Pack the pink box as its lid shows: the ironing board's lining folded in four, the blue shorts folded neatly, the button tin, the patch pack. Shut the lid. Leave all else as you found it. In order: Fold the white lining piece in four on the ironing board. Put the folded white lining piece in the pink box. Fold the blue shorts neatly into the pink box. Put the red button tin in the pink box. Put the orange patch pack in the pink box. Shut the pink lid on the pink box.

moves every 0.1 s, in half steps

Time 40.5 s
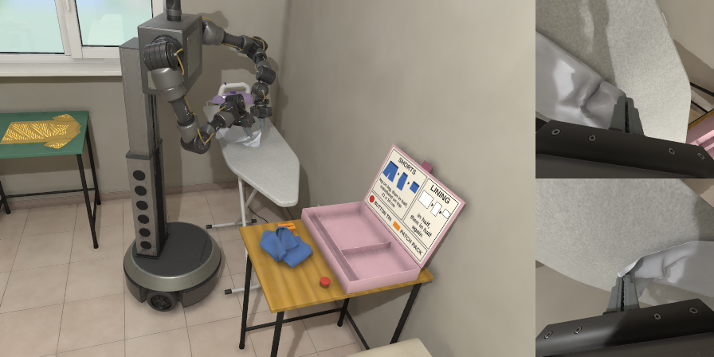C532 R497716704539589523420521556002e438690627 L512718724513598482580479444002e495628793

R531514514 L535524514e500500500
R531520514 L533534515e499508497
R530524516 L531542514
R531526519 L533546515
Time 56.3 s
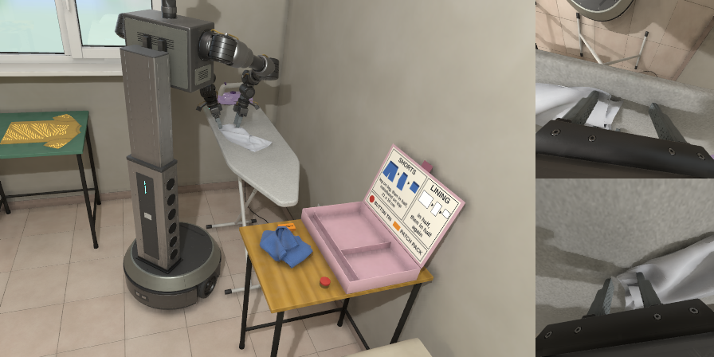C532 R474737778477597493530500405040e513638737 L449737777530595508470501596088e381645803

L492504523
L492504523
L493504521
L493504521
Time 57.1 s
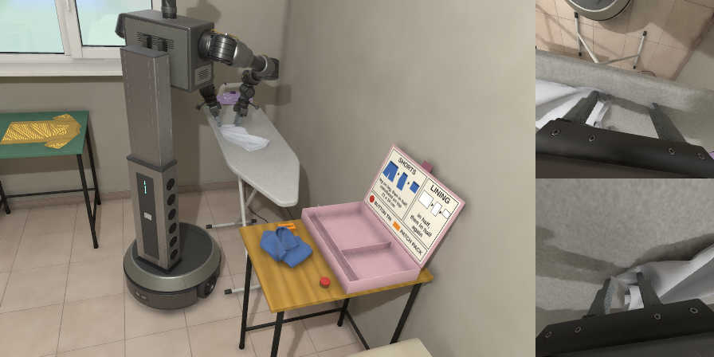C532 R474737778477597493530500405040e513638737 L447737782530595508470501596088e378644805

L500484500503500503482
L509484491500500511500e538482493
L515492482495500520481e562482480
L517498481493500525500e570484472
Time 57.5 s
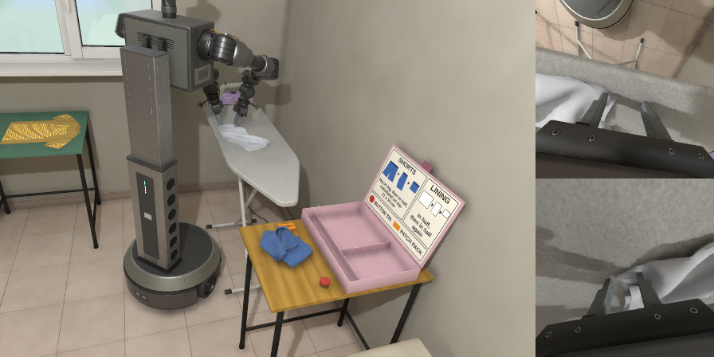C532 R474737778477597493530500405041e513638737 L449735780520598506470500596057e384641804

L517498481492500527487
L515496481492500527500
L513496482491500524500
L508506488495500515500
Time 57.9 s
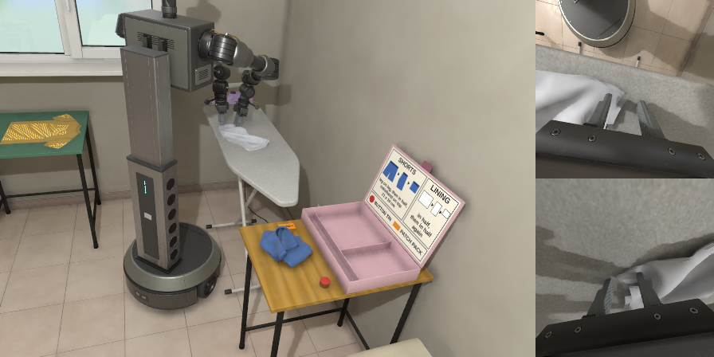C532 R474737778477597493530500405041e513638737 L452735776503600500470500596044e398639796

L504516495
L498520499
L497520501
hold
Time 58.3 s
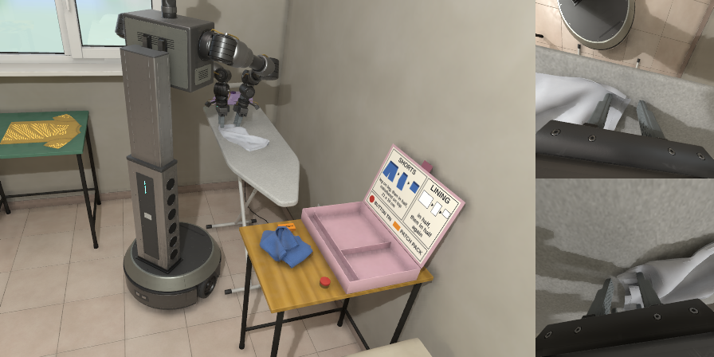C532 R474737778477597493530500405041e513638737 L452738775502600500471500596044e400641793

L500506500
R500504500500500500460 L502506501500500500460
L502506501500498500460
L500506500500498500460
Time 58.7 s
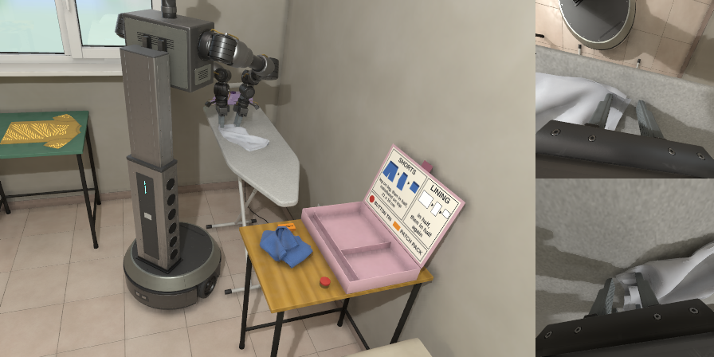C532 R474738778477597492530499405030e513638737 L452738775502600500470501595035e400641793

L499506502502500501460
L499506506502500501472
R500502504 L499506508
hold
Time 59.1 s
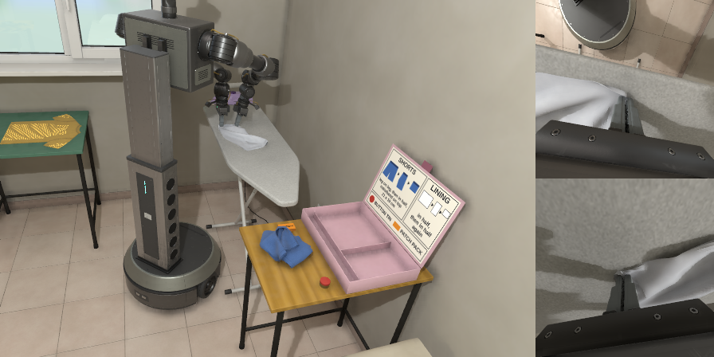C532 R474737778477597493530500405002e513638737 L453738775502600500470501595002e401641793

L498506505
hold
hold
R501484503502510501500 L496486505503510497500
R503466503504520502500 L496464505506520496500
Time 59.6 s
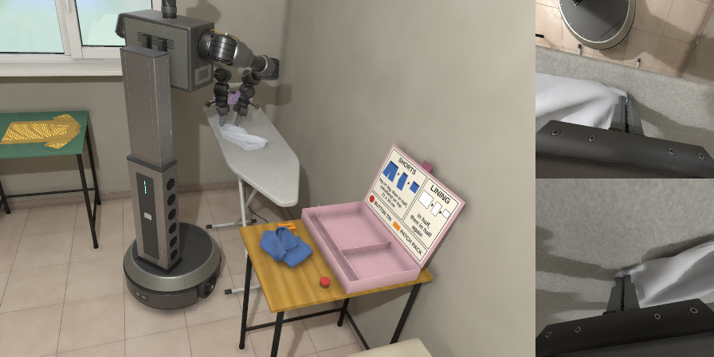C532 R474736778477597494528500404002e514637736 L452737775502600501473500596002e400641794

R504456502506524501500 L497452501507524494500
R503454499506524501500 L499452497507524494500
R503456497509522500500 L498456504510522493500
R503460499513522500500 L500460513515522491500e493464521
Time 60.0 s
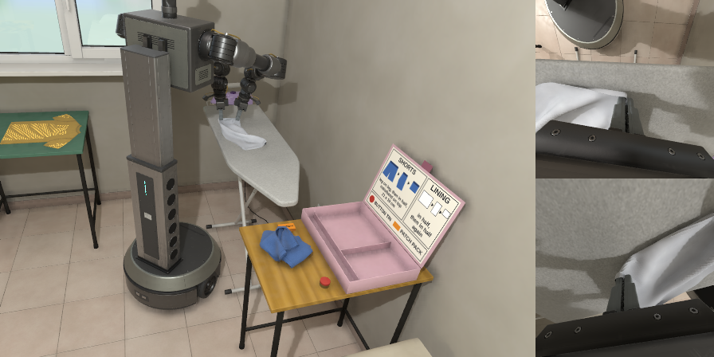C532 R475727778477597503511505401002e523634731 L452727776508600506489495599002e398634799

R501462503516522499500 L500462520516522490500e493464521
R501464503516522499500 L500462520515522491500
R502462501516520499500 L500462520515522491500
R504462502517520497500e526486477 L501462518518524490500
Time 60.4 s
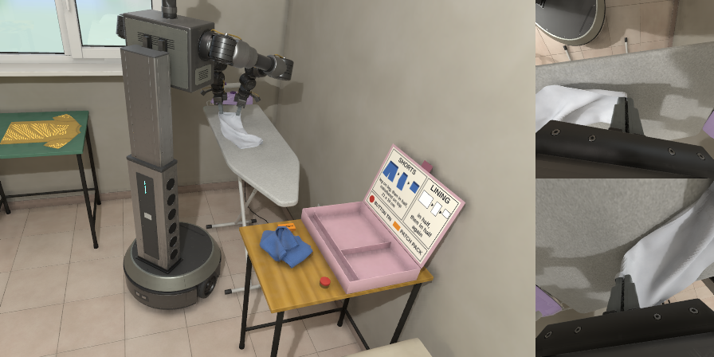C532 R475719779479596518495517402002e530633724 L452719780516597515505484599002e396627803

R502462501517522497500e522486481 L501462518518524490500
R502464501516520499500 L500466515515520491500
R502478501509512500500 L500478511509512495500
hold
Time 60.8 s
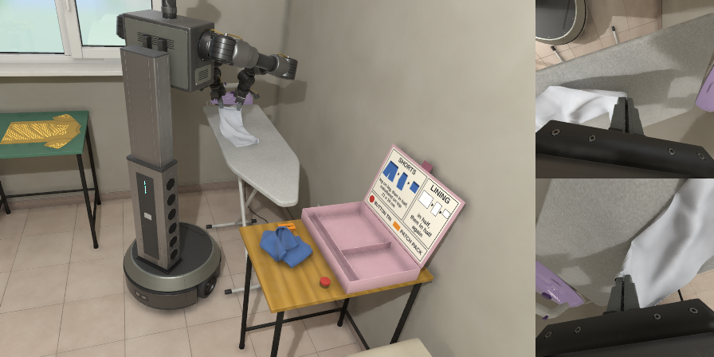C532 R476712779484594530483527405002e533630721 L452712783525594522517473595002e394622806

hold
hold
hold
hold
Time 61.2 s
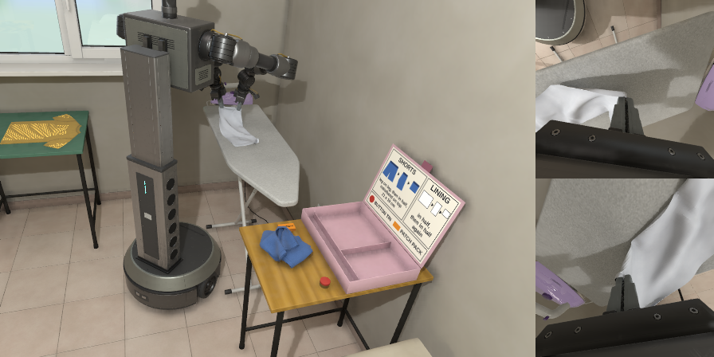C532 R476712779484594530483527405002e533630721 L452712783525594522518473595002e394622806

R498500499
R498500499501502498500 L498500499
hold
hold
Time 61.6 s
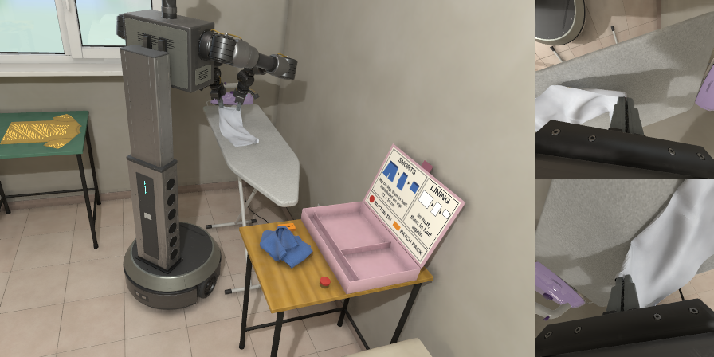C532 R476712779485594530482527406002e533631721 L452712783525594522518473595002e394622806

hold
R499480508510506498500 L501478512511508496500
R500460515518512495500 L502458525518514495500
R499450517520516494500 L501450531520516494500
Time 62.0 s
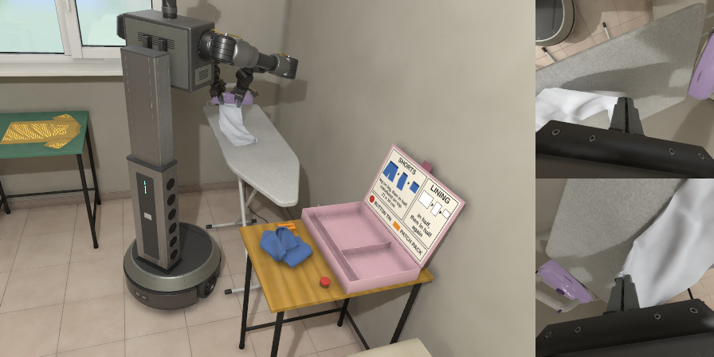C532 R476707781489592538478535409002e534630721 L453707787529591528523465591002e394619807

R498450519520516494500 L503450532520516494500
R497448521520518494500 L502450534520516494500e493458510
R498450519520518494500 L503450532520516494500e493456510
R498450519520516494500 L504450530520516494500
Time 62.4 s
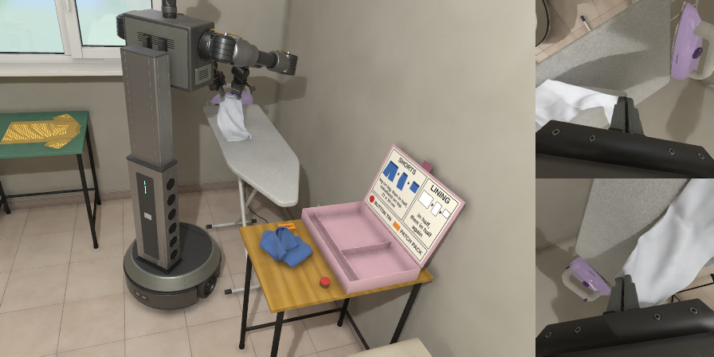C532 R475696785499585552468549419002e533626724 L453696793537585537531451581002e392610809

R499446522521514492500 L503448532523516493500
R501434531525512489500 L503436541524512491500
R502422543527508488500e476438544 L504422550527508488500
R502416549528506486500e469404554 L505414553528506486500
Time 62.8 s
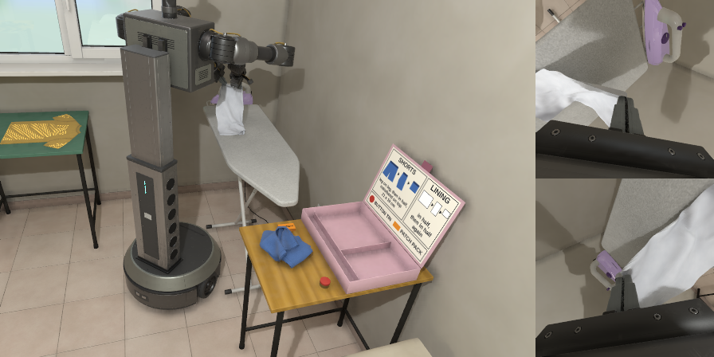C532 R476681792509574567467565432002e529618731 L454681802547574548533435568002e389601812

R504414550529506485500e462394555 L504412554531504485500e496428500
R502414549528506486500e453390551 L504414554531504485500e500418491
R503414546526504486500e444386545 L505414551528504486500e492430494
R506414545526502486500e443388533 L505414546525502487500
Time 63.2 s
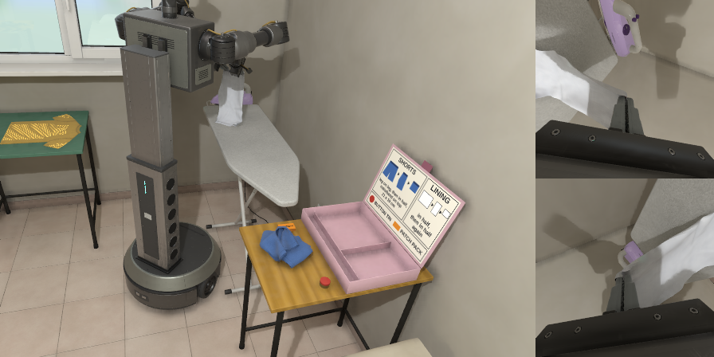C532 R476663802518557580473581448002e520595741 L455663813555557561527419552002e387586811

R508412545524502487500e457410518 L506412545525500489500
R508414545523502488500e471434506 L506414545523500488500
R507416543523502488500 L509414544523500488500
R508414541523500488500 L509414544523500488500
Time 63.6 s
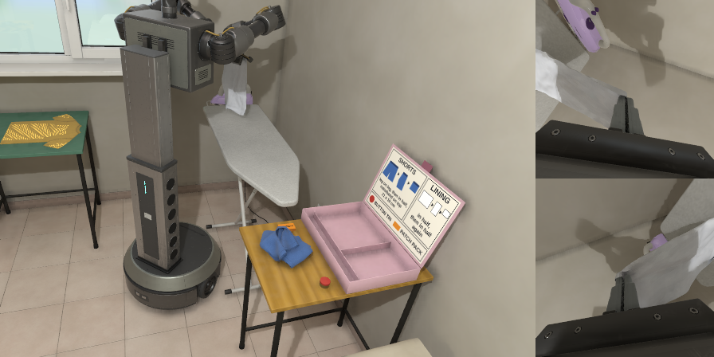C532 R478645812523541588480591462002e513579744 L457645823559542569520410538002e383577811

R507420538520500489500 L506420540520500489500
R504448526514500493500 L502448525515500491500
R500482509
hold
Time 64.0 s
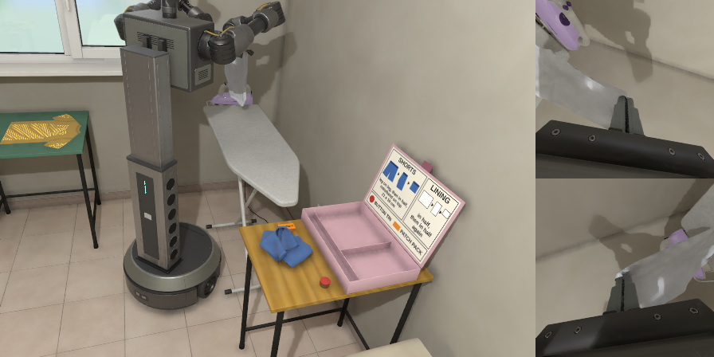C532 R479636816524533591484594470002e512575743 L457636827561533572516406530002e379573812

L502500501
hold
hold
hold
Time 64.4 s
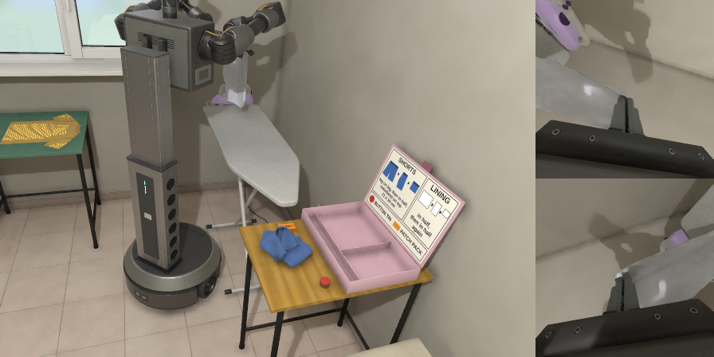C532 R479636816524533591484594470002e512575743 L458636827561533572516406530002e379573812

hold
hold
hold
hold
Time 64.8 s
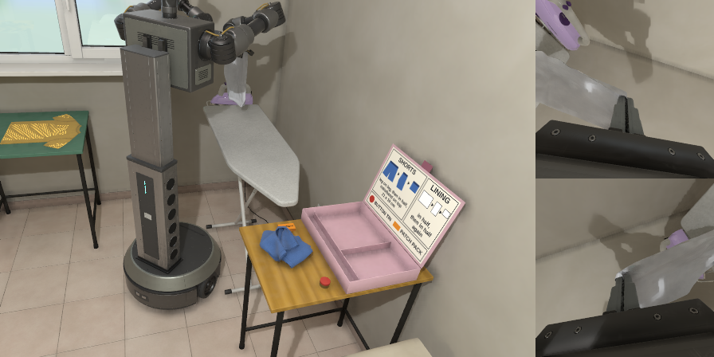C532 R479636816524533591484594470002e512575743 L457636827561533572516406530002e379573812

hold
B500500499
B500500495
B500500490
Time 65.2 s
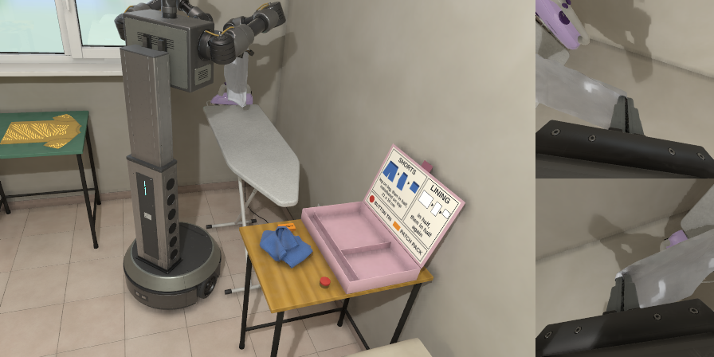C532 R480636815525533591484594470002e513575742 L459636827562533571516406530002e379573812

B500500485
B500500481
B500500476
R503498499 L503498499 B500500471
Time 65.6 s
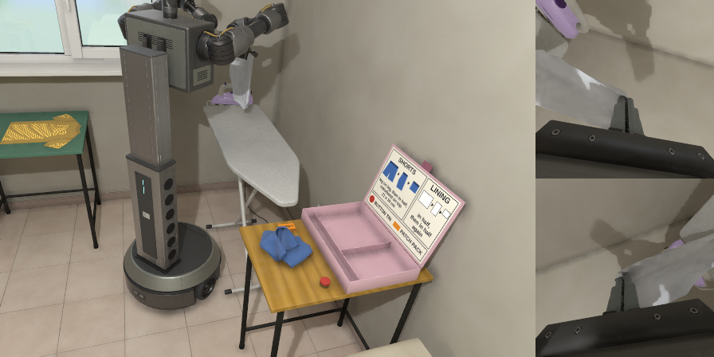C532 R488636810531534589482594471002e516575736 L468636822566533567518406529002e386573813

B500500467
R501498498 B500500464
L501500498 B500500459
B500500455
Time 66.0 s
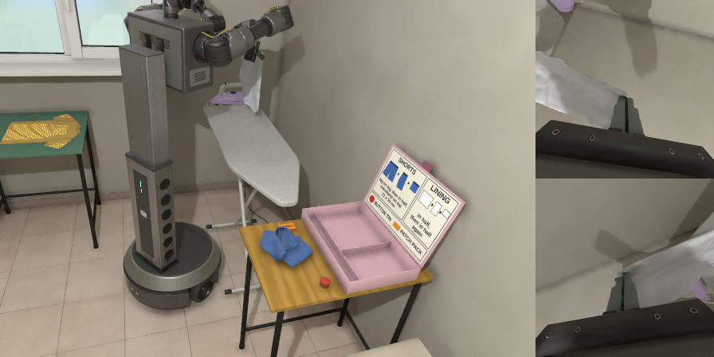C532 R503636798541533585479594473002e521575722 L484636813574533559521406527002e401573813

R501500498 L501500498 B500500450
B500500447
B500500443
B500500440
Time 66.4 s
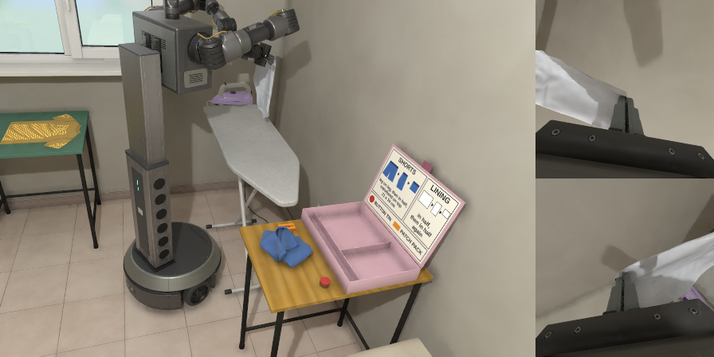C532 R521636779554533577475594477002e526575701 L505636796582533546525406523002e422573810

R501498498 B500500436
B500500434
L499500497 B500500430
B500500428
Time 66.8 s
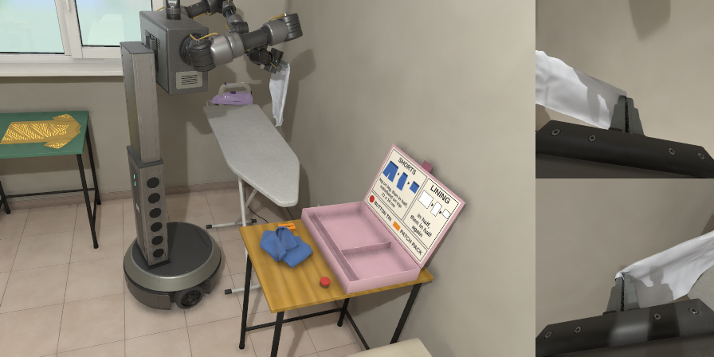C532 R538636751569533564470594483002e527575674 L526636771590533528529406517002e447573802

R499500497 B500500425
B500500423
B500500422
L498498499 B500500420
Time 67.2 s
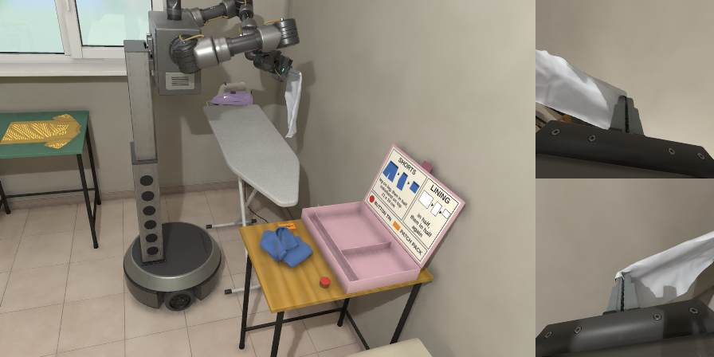C532 R550636715582533546467594490002e522575644 L543636738594533506533406510002e474573786

B500500419
R498498499 B500500415
R499498497 B500500415
B500500414
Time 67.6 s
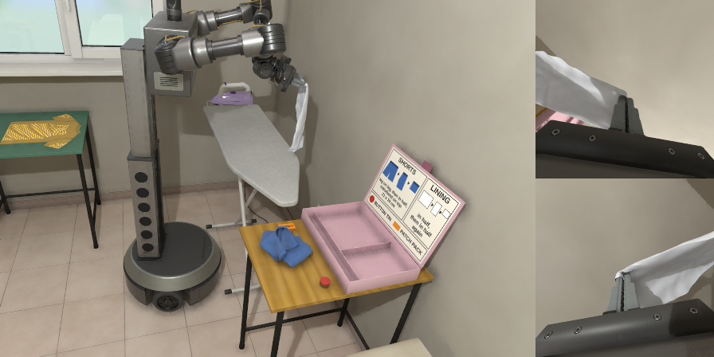C532 R554636674591533524466594499002e508575613 L553636698593533482534406501002e498573763

B500500414
L498498499 B500500414
Le498492499 B500500414
B500500412
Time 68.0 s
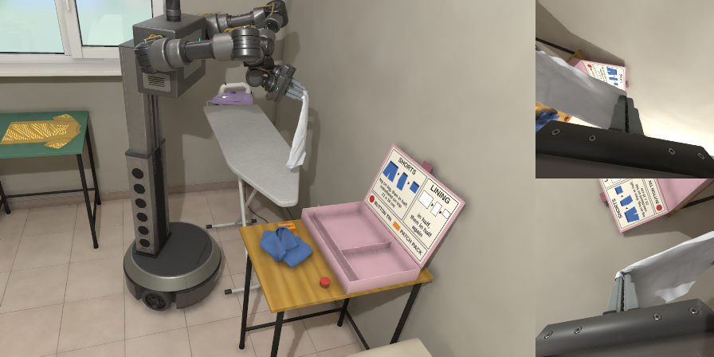C532 R546636633594533499467594508002e486575586 L552636657585533458533406492002e515573733

B500500414
B500500416
B500500414
B500500417
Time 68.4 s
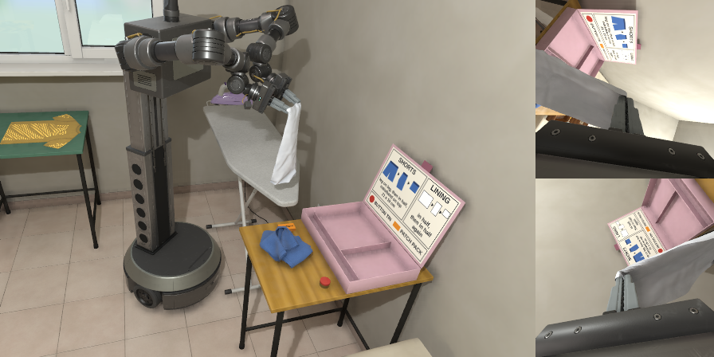C532 R529636596591533475470594516002e458575565 L540636617571533438530406484002e524572700

B500500418
B500500419
B500500421
L499500502 B500500423
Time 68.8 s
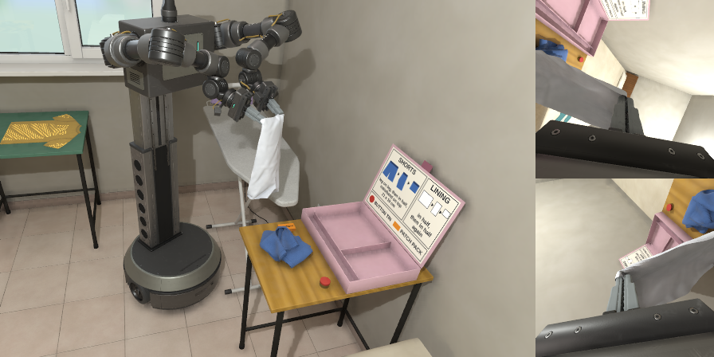C532 R504636566582533453475594523002e428575553 L520636584554533423525406477002e525572668

B500500426
B500500430
B500500432
B500500434
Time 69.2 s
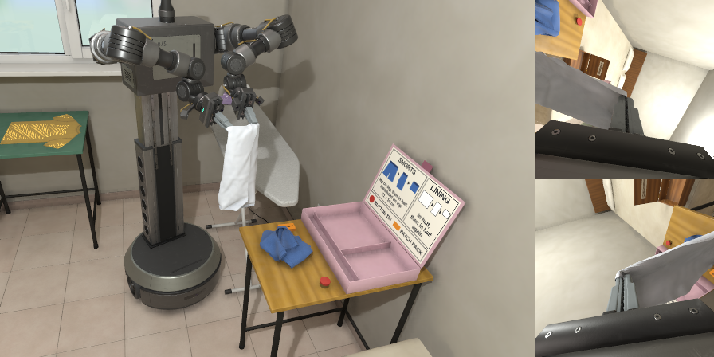C532 R477636546570533437480594528002e399575549 L496636560536533413520406472002e519572640

B500500438
B500500442
R502500501 B500500445
B500500448
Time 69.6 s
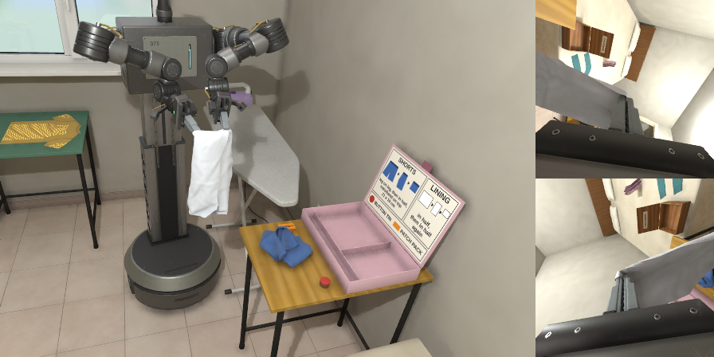C532 R452636534558533426485594531002e376575551 L473636544521533408514406469002e510572619

B500500453
R501498503 L501500503 B500500457
B500500461
L504500502 B500500465
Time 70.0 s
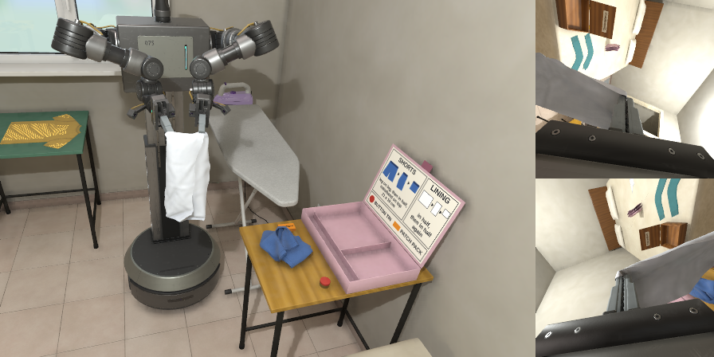C532 R432636528548533419490594532002e358575555 L455636535509533406510406468002e500572604

R502500501 L504498502 B500500469
B500500474
R502500501 B500500478
B500500483
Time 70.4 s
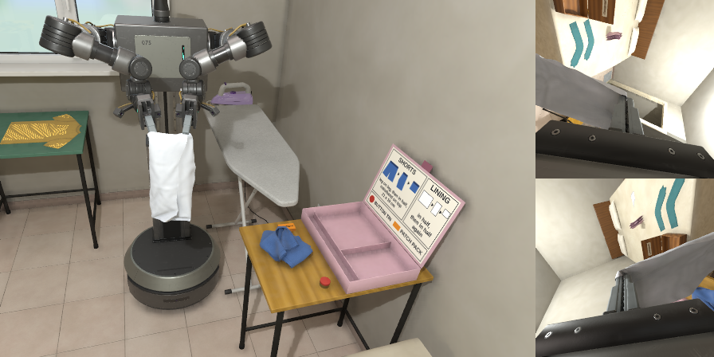C532 R421636525542533415492594533002e348575558 L444636531501533406508406467002e494572595

R504500502 L504500502 B500500487
B500500492
hold
hold
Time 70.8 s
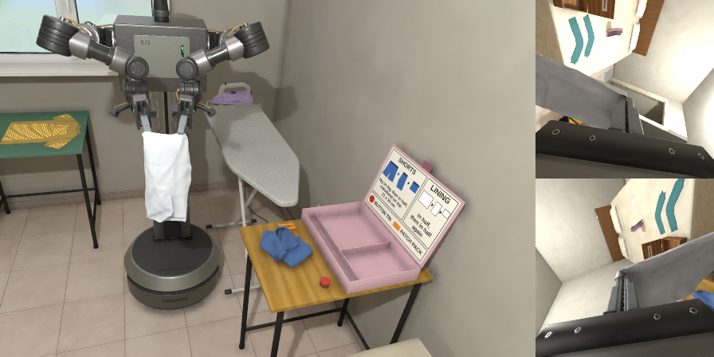C532 R418636525540533415493594533002e345575560 L441636530500533406507406467002e492572593

R500500500
hold
hold
hold
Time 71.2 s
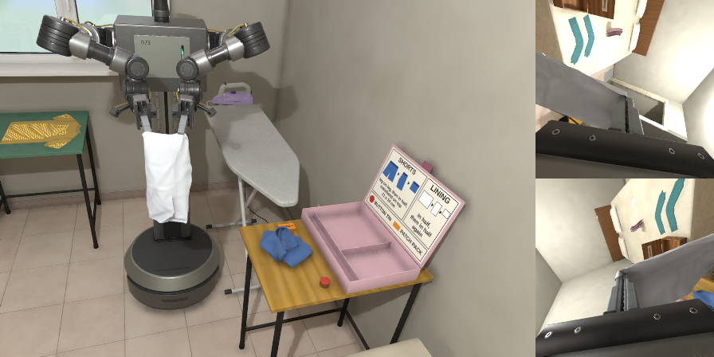C532 R418636525540533415493594533002e345575560 L441636530500533406507406467002e492572593

hold
hold
hold
hold
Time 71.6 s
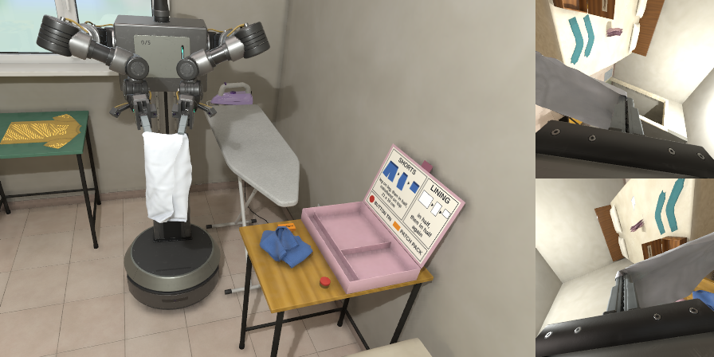C532 R418636525540533415493594533002e345575559 L442636530500533406507406467002e492572593

hold
hold
hold
hold
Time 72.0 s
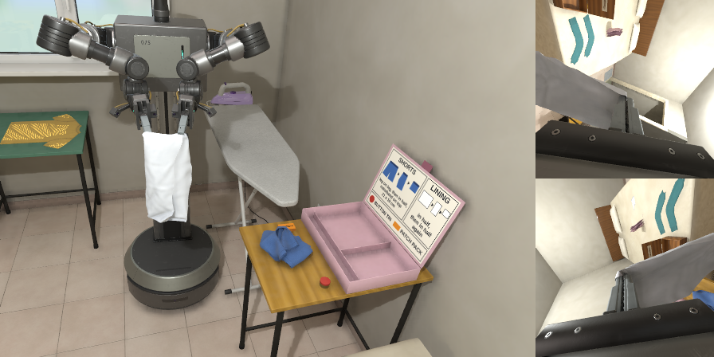C532 R418636525540533415493594533002e345575559 L442636530500533406507406467002e492572593

hold
hold
hold
hold
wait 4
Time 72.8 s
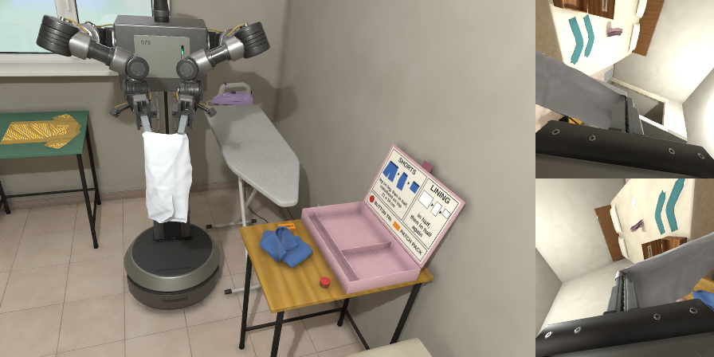C532 R418636525540533415493594533002e345575559 L442636530500533406507406467002e492572593

hold
hold
hold
hold
hold
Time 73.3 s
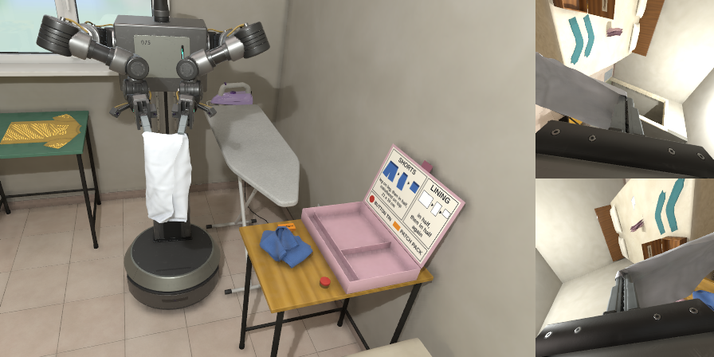C532 R418636525540533415493594533002e345575559 L441636530500533406507406467002e492572593

hold
hold
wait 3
B500500501
B500500506
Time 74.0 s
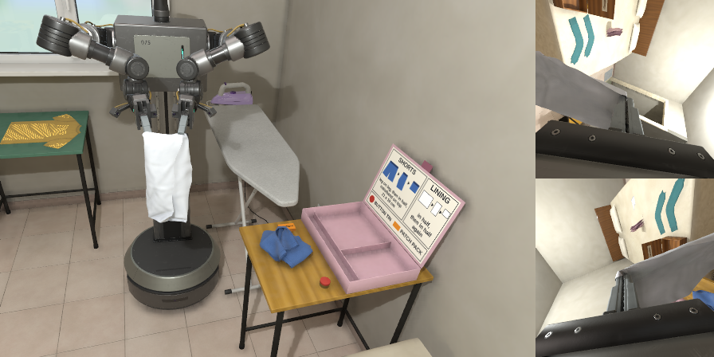C532 R418636525540533415493594533002e345575559 L442636530500533406507406467002e492572593

B500500513
B500500519
B500500525
R504498502 L504500502 B500500531
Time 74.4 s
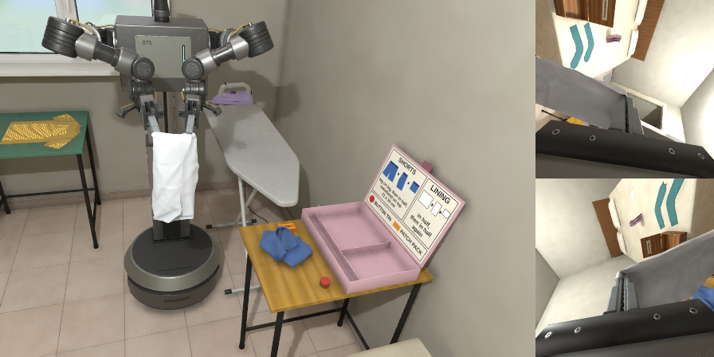C532 R426636526545533417491594533002e352575557 L449636533505533406509406467002e496572598

R504498502 L504498502 B500500537
B500500543
R502500501 B500500548
L501500503 B500500552
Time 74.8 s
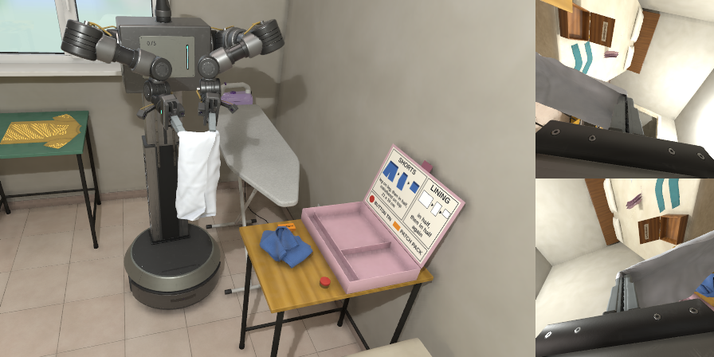C532 R446636532555533423487594531002e368575553 L468636541517533407513406469002e506572612

B500500557
R501500503 L501500503 B500500563
B500500567
B500500570
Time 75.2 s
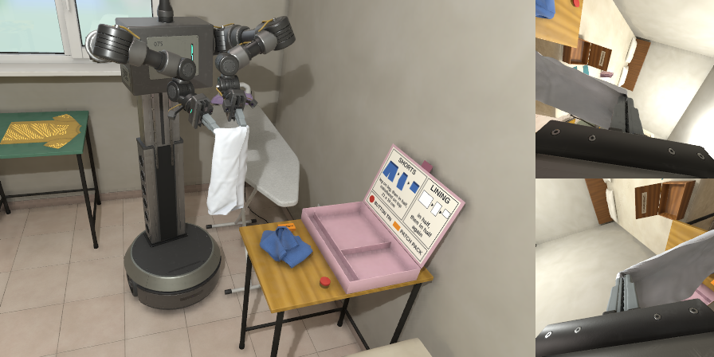C532 R473636544568533435481594529002e393575550 L493636557534533412519406472002e518572634

B500500574
B500500576
B500500578
R499498502 B500500582
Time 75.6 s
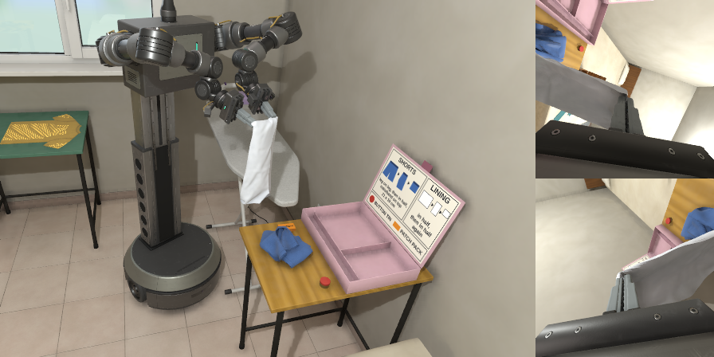C532 R503636565581533452475594523002e423575553 L519636583553533422525406477002e525572663

B500500584
L501500503 B500500584
B500500585
B500500585
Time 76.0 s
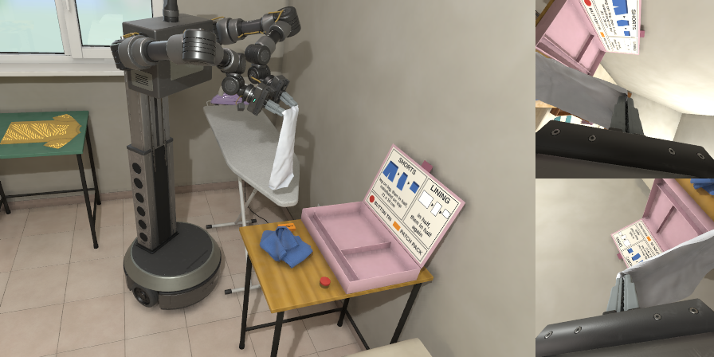C532 R529636597591533474470594516002e455575564 L540636618571533438530406484002e526573697

L497498501 B500500586
B500500584
B500500582
L500498500500498500500 B500500581
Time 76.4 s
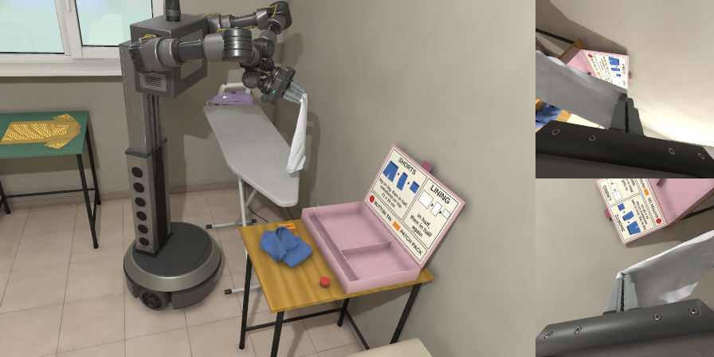C532 R546636633594533498467594508002e483575583 L552636657584533458533406492002e518572730

B500500581
B500500576
L498500499 B500500574
B500500571
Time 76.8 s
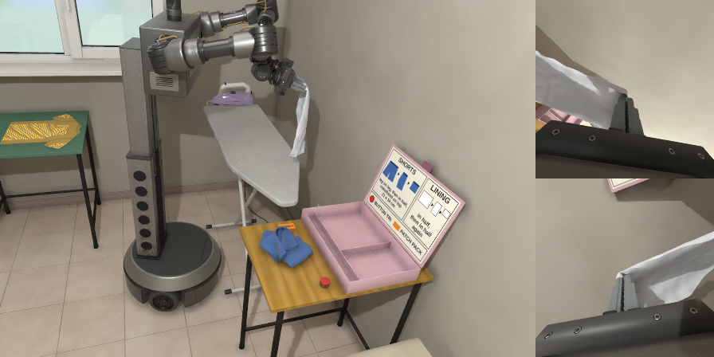C532 R553636670592533520466594500002e504575607 L553636694592533480534406500002e503572756

B500500565
R499500497 B500500562
B500500558
B500500553
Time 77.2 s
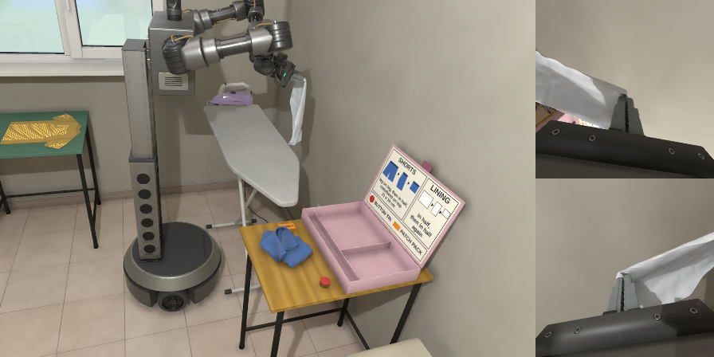C532 R552636701586533538466594494002e516575629 L548636724594533498533406506002e487572775

B500500547
L499498497 B500500543
B500500538
R499498497 B500500532
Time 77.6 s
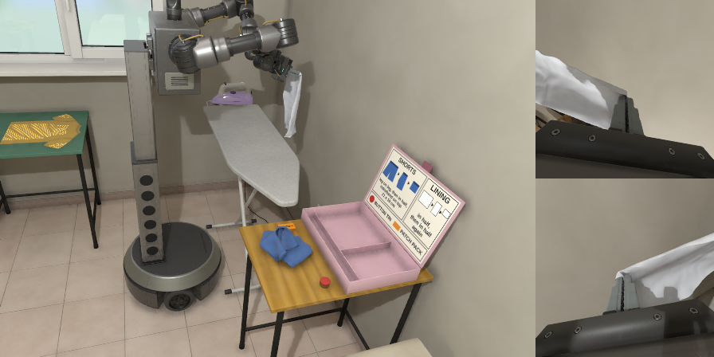C532 R549636721581533549468594489002e522575645 L541636744594533510532406511002e473572786

L501500498 B500500526
L502500496 B500500519
R502500496 B500500513
L502500496500502500500 B500500507
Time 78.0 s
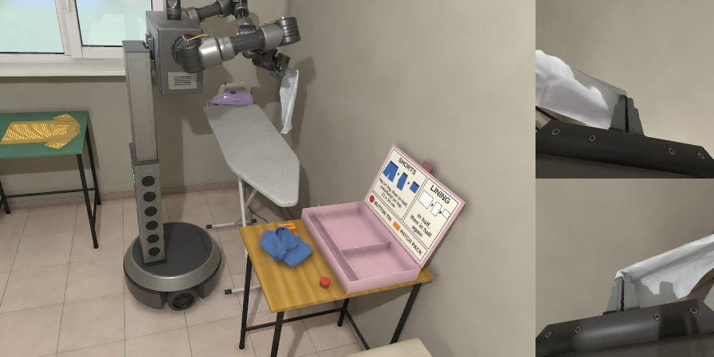C532 R546636731577533554468594487002e524575653 L537636753593533516531406513002e467572791

hold
hold
hold
hold
